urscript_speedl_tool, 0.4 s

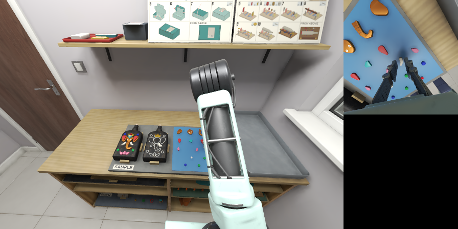R 232 673 494, -1 100 -1, 88 1 -48, 25. Base. Camera 733, 0 64 77, 100 0 0

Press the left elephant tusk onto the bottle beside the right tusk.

speedl(in_tool([0.001, 0.000, 0.042, 0.00, 0.00, 0.00]), a=5)
rq_move(209)
set_base([0.000, 0.000, 0.000])
